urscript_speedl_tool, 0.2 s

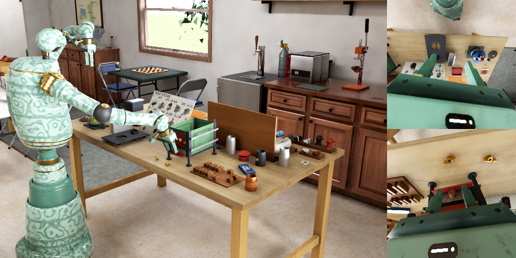R -120 782 2041, 27 91 33, -77 0 64, 45. L -641 380 2473, 0 100 0, -56 0 83, 68. Base. Camera 872, 0 31 95, 100 0 0

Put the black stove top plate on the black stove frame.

speedl(in_tool([0.020, 0.097, -0.044, -0.10, 0.08, -0.24]), a=5) # right
rq_move(86) # right
speedl(in_tool([-0.066, -0.009, 0.075, 0.00, 0.01, -1.44]), a=5) # left
rq_move(104) # left
set_base([0.000, 0.000, 0.00])
